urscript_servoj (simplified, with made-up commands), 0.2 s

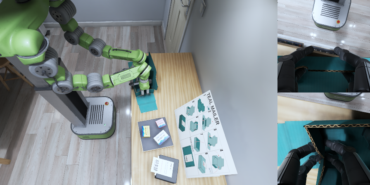R joints -13 4 50 47 42 -127 -44, 547 -102 867, 2 -5 -100, -19 98 -5, 0, tips 18 -10 147, 18 5 146, -18 7 146, -18 -8 146. L joints -22 3 54 44 68 -147 5, 457 5 872, -24 -5 -97, -20 98 0, 44, tips 19 30 146, 18 -30 147, -18 -31 146, -18 30 146. Torso joints 739. Base. Camera 495 -696 1867, 1 51 -86, 100 -3 -1
right: servoj([-0.2287, 0.0775, 0.8726, 0.8269, 0.7302, -2.2118, -0.7653])
right: rq_move(255)
right: set_thumb([0.018, -0.010, 0.147])
right: set_index([0.018, 0.005, 0.146])
right: set_middle([-0.018, 0.007, 0.146])
right: set_ring([-0.018, -0.008, 0.146])
left: servoj([-0.3885, 0.0477, 0.9383, 0.7680, 1.1817, -2.5602, 0.0908])
left: rq_move(165)
left: set_thumb([0.019, 0.030, 0.146])
left: set_index([0.018, -0.030, 0.147])
left: set_middle([-0.018, -0.031, 0.146])
left: set_ring([-0.018, 0.030, 0.146])
set_torso([0.739])
set_base([0.000, 0.000, 0.0000])

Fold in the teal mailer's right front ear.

right: servoj([-0.2257, 0.0881, 0.8428, 0.8186, 0.7178, -2.1818, -0.7831])
right: set_thumb([0.018, -0.004, 0.144])
right: set_index([0.018, -0.001, 0.144])
right: set_middle([-0.018, 0.002, 0.144])
right: set_ring([-0.018, -0.002, 0.144])
left: servoj([-0.3837, 0.0598, 0.9059, 0.7595, 1.1821, -2.5422, 0.0719])
left: rq_move(167)
left: set_thumb([0.018, 0.030, 0.146])
left: set_middle([-0.018, -0.039, 0.148])
left: set_ring([-0.018, 0.036, 0.149])
set_torso([0.737])
set_base([0.000, 0.000, 0.0006])
